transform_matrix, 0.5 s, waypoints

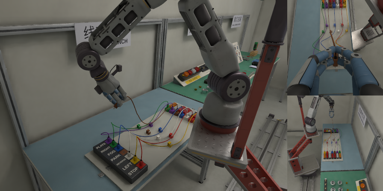R 594 160 1147, -19 -48 -86, -93 36 1, 0, tips 19 -4 147, 18 5 147, -18 12 145, -18 -11 145. Base. Camera 236 792 1527, 33 -84 -44, -93 -38 3
matrix: -0.303 -0.933 -0.195 0.594 -0.800 0.360 -0.480 0.160 0.518 0.010 -0.855 1.147; gripper: 0.000; thumb: 0.019 -0.004 0.147; index: 0.018 0.005 0.147; middle: -0.018 0.012 0.145; ring: -0.018 -0.011 0.145
base: 0.000 0.000 0.000

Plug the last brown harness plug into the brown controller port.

matrix: -0.303 -0.933 -0.196 0.593 -0.800 0.360 -0.481 0.159 0.519 0.011 -0.855 1.136; thumb: 0.018 0.038 0.109; index: 0.018 -0.048 0.087; middle: -0.018 -0.040 0.097; ring: -0.018 0.041 0.096
